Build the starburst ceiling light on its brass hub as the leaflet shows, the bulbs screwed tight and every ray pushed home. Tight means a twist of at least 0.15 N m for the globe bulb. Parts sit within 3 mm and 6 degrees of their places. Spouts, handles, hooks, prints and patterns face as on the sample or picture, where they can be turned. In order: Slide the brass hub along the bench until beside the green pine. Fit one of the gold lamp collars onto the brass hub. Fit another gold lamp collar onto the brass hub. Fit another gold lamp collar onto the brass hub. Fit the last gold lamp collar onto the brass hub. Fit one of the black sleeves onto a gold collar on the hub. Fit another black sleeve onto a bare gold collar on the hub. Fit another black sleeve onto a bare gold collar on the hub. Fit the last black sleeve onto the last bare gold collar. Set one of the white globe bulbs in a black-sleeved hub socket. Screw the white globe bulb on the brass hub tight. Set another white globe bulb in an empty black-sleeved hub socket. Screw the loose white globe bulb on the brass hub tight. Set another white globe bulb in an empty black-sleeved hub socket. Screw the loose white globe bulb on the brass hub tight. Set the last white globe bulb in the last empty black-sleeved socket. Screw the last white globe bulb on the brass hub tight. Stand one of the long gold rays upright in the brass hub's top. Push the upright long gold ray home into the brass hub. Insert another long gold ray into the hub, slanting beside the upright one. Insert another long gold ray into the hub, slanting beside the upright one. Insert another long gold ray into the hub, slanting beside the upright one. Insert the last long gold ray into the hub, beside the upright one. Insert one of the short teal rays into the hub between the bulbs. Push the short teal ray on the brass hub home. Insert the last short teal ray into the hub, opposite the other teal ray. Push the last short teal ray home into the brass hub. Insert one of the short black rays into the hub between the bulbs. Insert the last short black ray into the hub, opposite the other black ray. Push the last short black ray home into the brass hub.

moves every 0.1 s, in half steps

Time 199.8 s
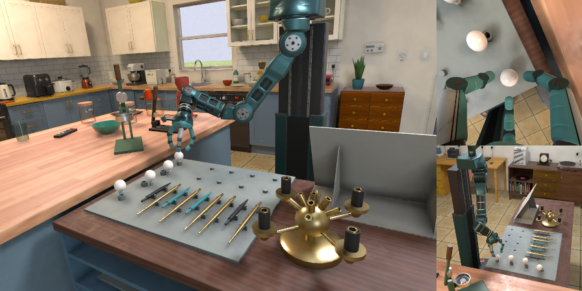C519 R453595546479597486494513599059t500462652i532519652m467519653e527563562

hold
hold
R497504499500502500500
R497512497
R497520497
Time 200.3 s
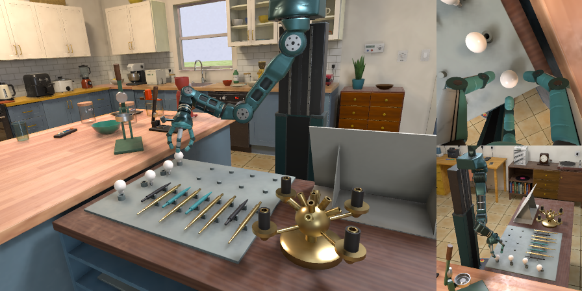C519 R453596546478597486495513599059t500462652i532519652m467519653e527563561

R497526497
R497528499
R500526500
R500520500
